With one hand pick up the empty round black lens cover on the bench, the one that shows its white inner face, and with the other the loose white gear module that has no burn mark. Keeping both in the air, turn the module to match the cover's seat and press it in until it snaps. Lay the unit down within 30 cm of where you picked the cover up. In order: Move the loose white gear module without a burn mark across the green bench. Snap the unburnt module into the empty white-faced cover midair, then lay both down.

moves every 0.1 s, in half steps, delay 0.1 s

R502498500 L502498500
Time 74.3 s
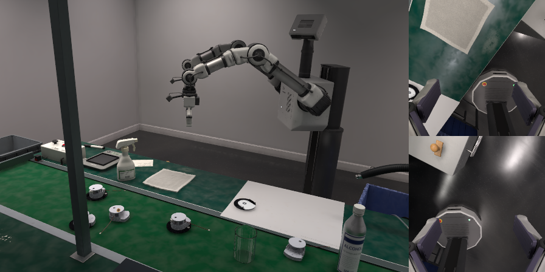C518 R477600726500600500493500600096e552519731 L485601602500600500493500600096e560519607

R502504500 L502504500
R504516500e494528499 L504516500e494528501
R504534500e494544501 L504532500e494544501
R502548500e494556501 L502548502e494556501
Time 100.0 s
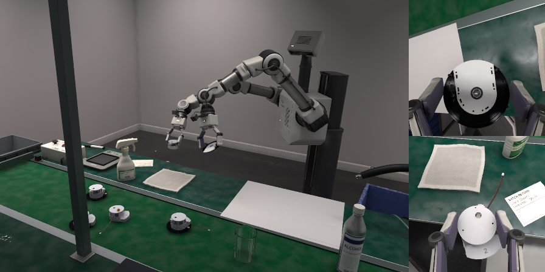C518 R464634641479567428404500528052e545567702 L508614567510592461434536566088e573526595

R513480535500490500500 L454490566531556489500
R513480535500490500500 L458492566532556493500
R513478533500488498500 L460494566532556495500
R513480533500488498500 L459494564530556497500
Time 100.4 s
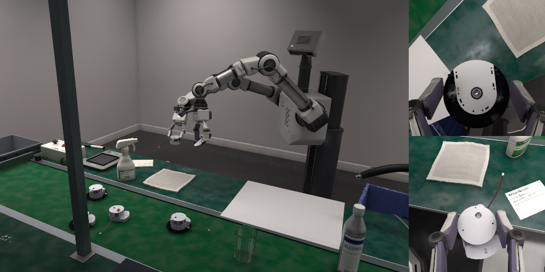C518 R466631647485567427402500521052e545562706 L498612580504598479468522592088e570528599

R513480531500490500500 L457494564528558502500
R513482529500492500500 L459494564528558504500
R512484527500494500500 L461494564529558508500
R511484529500494500500 L459494564529558509500
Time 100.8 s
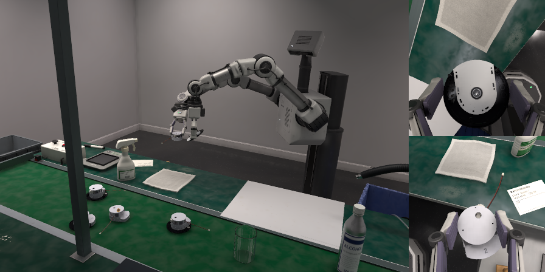C518 R468627653489567426401500515052e545559710 L489611593498600497508503600088e566532602

R511482529500494500500 L460500566527558512500
R510484527500492500500 L462506566525558514500
R510486517 L466514567523558514500
R508488505500496500500 L468520569523558516500
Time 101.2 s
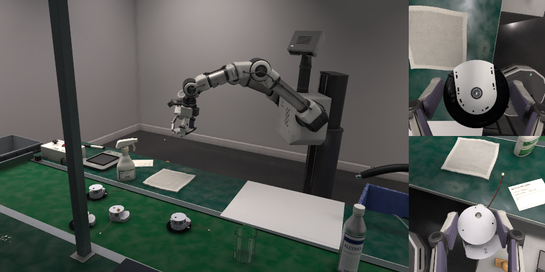C518 R469624658492566426401500511052e545556713 L481612607492598517548489587088e562537604

R508492499 L472532569525558516500
R506492499500498500500 L476540568526558518500
R506492499 L480550570526556518500
R506492499500498500500 L482558574526554520500
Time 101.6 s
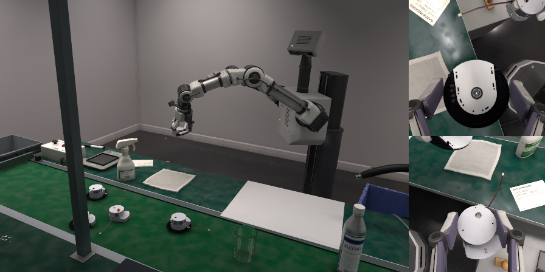C518 R470623658493567426400500509052e546555712 L475619621493593536580484557088e556546607

R506496495 L483566578526554522500
R503500490 L483570580526554526500
R503502488 L483568582524548526500
R501500488 L485556580518540524500
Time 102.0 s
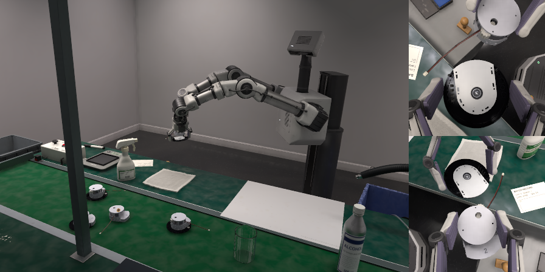C518 R470623656494567426400500509052e546556711 L471633638495584554597492521088e549560611

R501500490 L492536571512528517500
R503500490 L497518558505516510500
L501506534503506506500
hold
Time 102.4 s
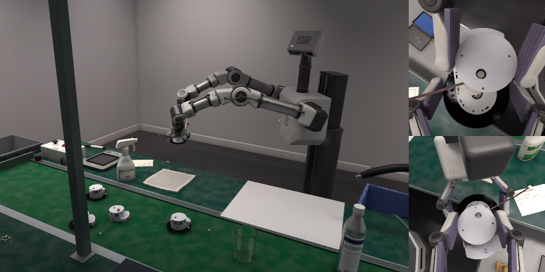C518 R470624654494567426400500509052e546557710 L469638650496581558600500507088e546567616

hold
hold
hold
hold
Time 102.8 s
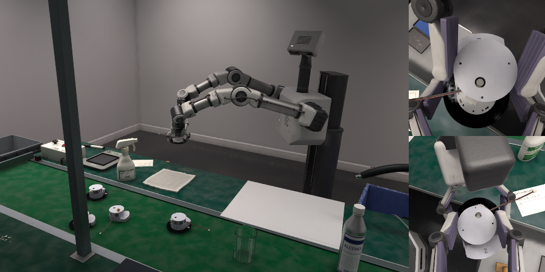C518 R470623654494567426400500509052e546557710 L469638650496581559600500507088e547567616

hold
R502500498
L504500500
hold
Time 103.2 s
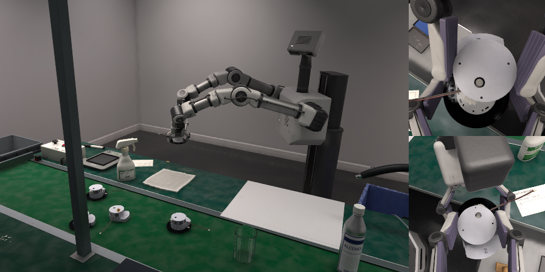C518 R470624653494567426400500509052e546557710 L469638649496581559600500507088e546567616

hold
hold
hold
R501500488
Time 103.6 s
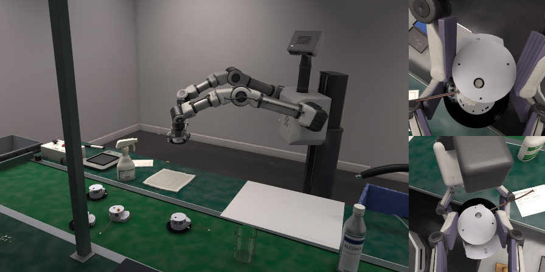C518 R470624653494567426400500509052e546557710 L469638649496581559600500507088e546567616

R500502474
R500508472498500500500
R500512478
R501514490
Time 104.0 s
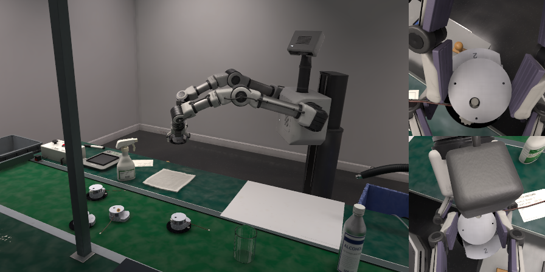C518 R469625648494566425400500508052e545561707 L469639649496581559600500507088e546567616

R504512496
R504506500
hold
hold
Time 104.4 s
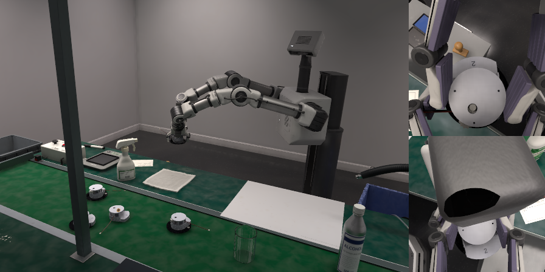C518 R469627648494566425400500509052e545562707 L469638649496581559600500507088e546567616

R504498502
hold
hold
R504500502500498502500
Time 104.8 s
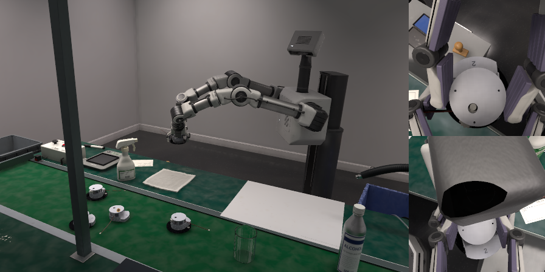C518 R469628648494566425400500509052e545562707 L469638649496581559600500507088e546567616

R504502502
R504506502
R502506502
R502506502
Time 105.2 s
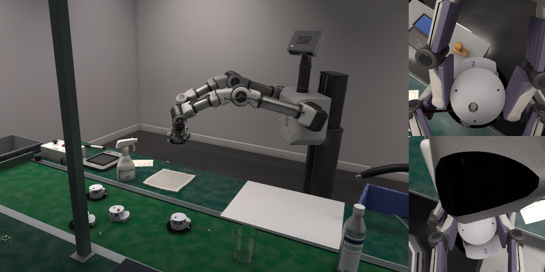C518 R469629648494566425400499508052e544563707 L469639649496581559600500507088e546567616

R504506502
R504510502
R504512502
R504514502
